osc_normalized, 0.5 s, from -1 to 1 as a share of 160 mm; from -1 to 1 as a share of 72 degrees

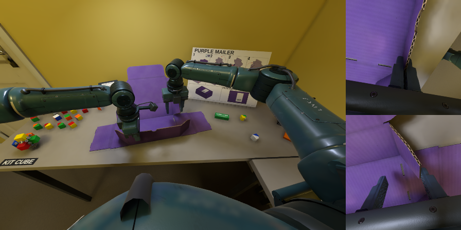R 535 -122 64, 4 0 -100, 0 -100 0, 60. L 417 62 50, 1 0 -100, -100 1 -1, 3. Base. Head -13 43. Camera 109 -18 443, 71 -16 -69, -22 -98 0

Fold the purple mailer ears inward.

[-0.302, -0.226, 0.076, 0.363, 0.022, 0.011, -0.09, 0.000, 0.000, 0.000, 0.000, 0.000, 0.000, 1.00, 0.000, 0.000, 0.000, 0.000, 0.000]
